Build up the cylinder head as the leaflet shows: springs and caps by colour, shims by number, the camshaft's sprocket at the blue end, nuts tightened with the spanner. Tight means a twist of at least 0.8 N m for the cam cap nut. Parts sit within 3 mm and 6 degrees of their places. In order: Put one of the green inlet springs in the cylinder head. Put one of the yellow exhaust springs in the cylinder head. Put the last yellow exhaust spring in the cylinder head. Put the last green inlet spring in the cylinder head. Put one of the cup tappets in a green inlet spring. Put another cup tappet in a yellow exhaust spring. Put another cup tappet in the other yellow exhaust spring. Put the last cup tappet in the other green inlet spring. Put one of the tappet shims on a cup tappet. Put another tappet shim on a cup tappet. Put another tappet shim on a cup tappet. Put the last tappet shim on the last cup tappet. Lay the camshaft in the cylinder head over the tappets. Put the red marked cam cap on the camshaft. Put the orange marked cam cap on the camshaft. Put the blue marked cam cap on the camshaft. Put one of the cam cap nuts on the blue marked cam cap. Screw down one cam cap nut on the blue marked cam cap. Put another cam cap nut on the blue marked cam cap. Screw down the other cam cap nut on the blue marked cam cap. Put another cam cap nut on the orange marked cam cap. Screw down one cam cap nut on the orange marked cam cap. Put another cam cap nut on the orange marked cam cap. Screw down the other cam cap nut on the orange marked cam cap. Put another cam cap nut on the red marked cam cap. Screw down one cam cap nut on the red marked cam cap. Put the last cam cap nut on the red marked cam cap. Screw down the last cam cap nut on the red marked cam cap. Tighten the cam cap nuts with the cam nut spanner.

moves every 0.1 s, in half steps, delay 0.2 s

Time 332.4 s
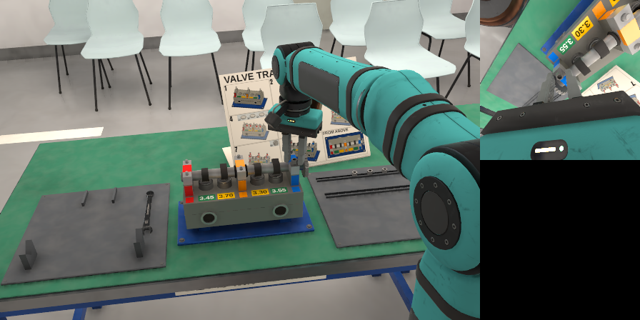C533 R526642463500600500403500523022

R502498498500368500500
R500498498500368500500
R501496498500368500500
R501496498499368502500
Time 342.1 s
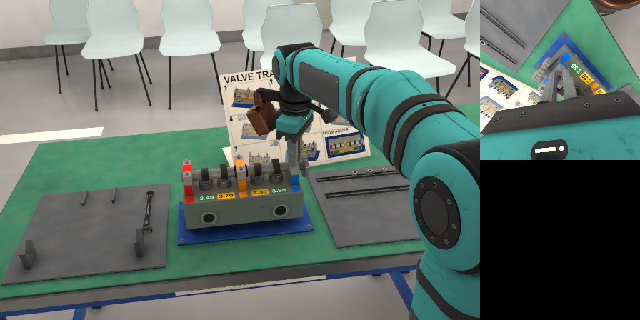C533 R526642463500600500437500422012

R501498498500634500500
R501498498501632498500
R500498498500632498500
R500498498502632500500
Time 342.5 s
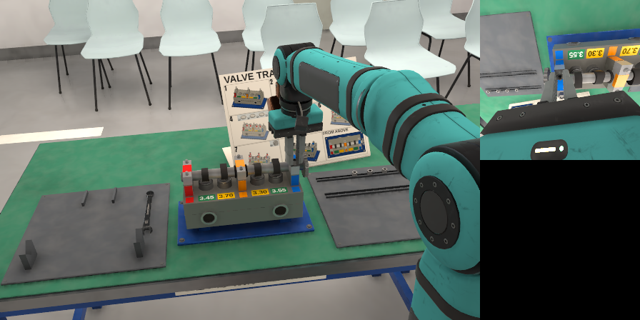C533 R526642463500600499400500495012

R499498498500632500500
R499498498500632500500
R500498497500632500500
R501498498500634500500
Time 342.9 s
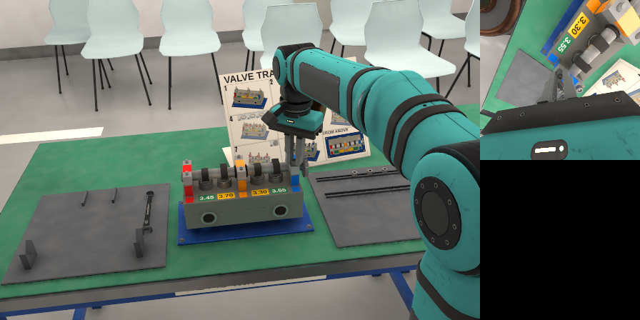C533 R526642463500600500428500570012

R501498498500634500500
R501498498500632500500
R500498498500632500500
R500498498500632500500
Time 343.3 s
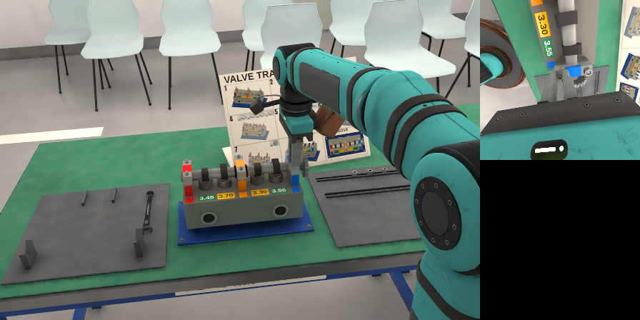C533 R526642463500600500504500600012

R499498498500632500500
R499498498498630501500
R501498499499596501500
hold
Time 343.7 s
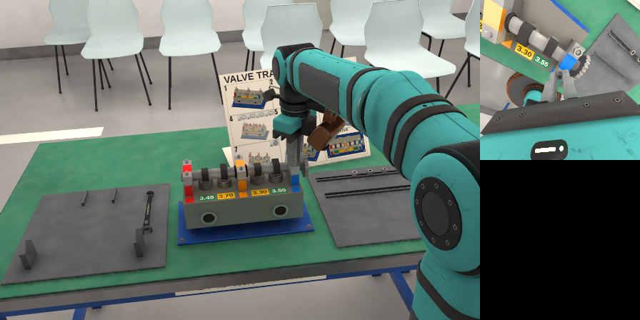C533 R526642463500600500576500565012

R501498498500516500500
hold
hold
R501498498500500500510
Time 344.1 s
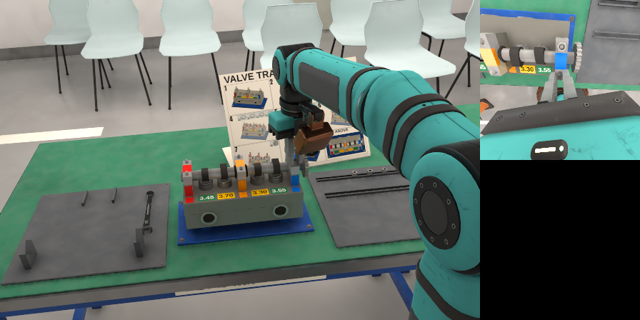C533 R526642463500600500593500537012

hold
hold
hold
R501496498500496500500
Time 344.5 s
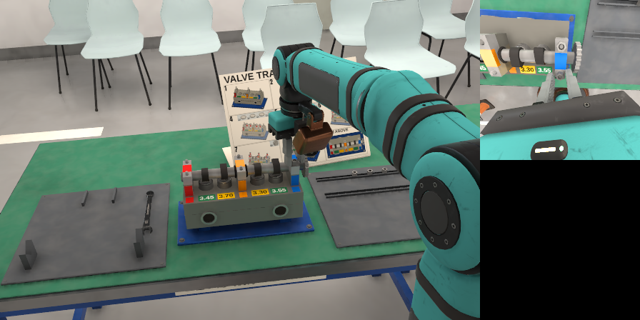C533 R526643463500600500593500537022

R501498498500462500500
R501498498500416500500
R501498498502382501500
R499498497502368501500
R500498497500366500500
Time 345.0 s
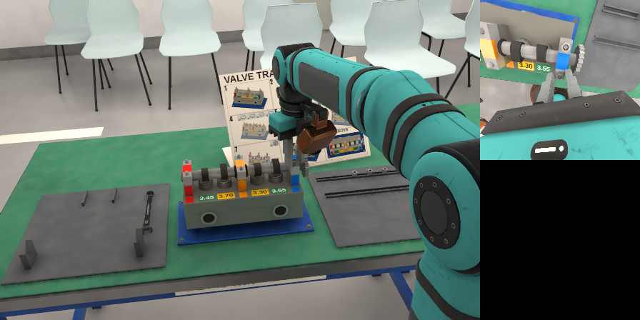C533 R526643463500600500577500564022

R499498498500366500500
R500498500500366500500
R502496498500366500500
R502496498502366500500
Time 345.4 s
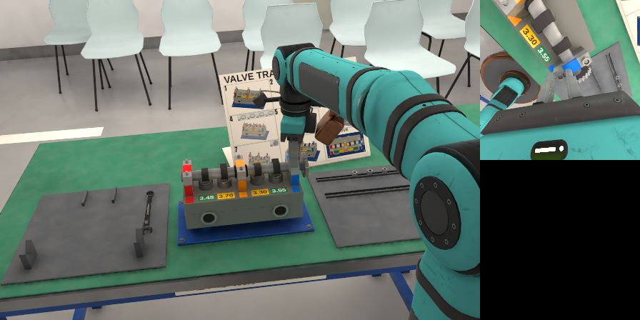C533 R526643463500600500504500600022

R501498498502370501500
R501498498502404501500
R501498498500450500478
hold
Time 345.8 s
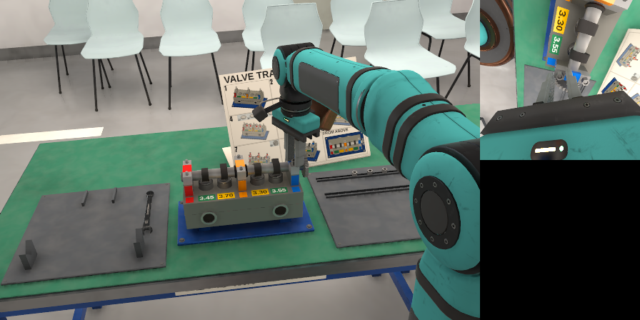C533 R526642463500600500430500571022

hold
hold
hold
hold
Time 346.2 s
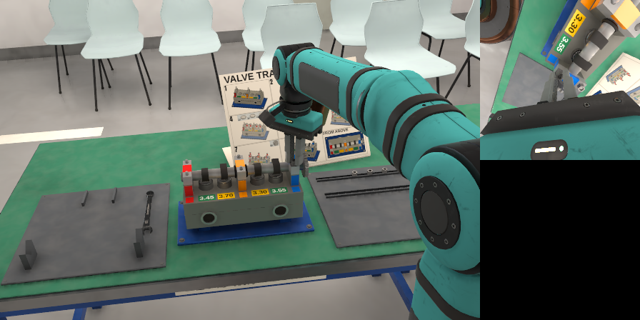C533 R526642463500600500421500562012

R500498497500546500500
R500498497500592500500
R500498497500626500500
R500498497500632500500
R501498498500634500500
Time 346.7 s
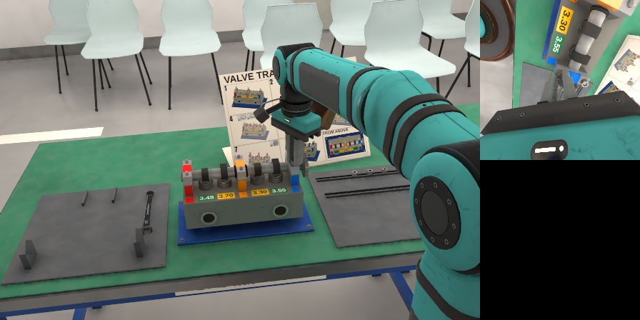C533 R526642463500600500456500590012

R500498498500634500500
R500498498500634500500
R500498498500634500500
R499498498500634500500
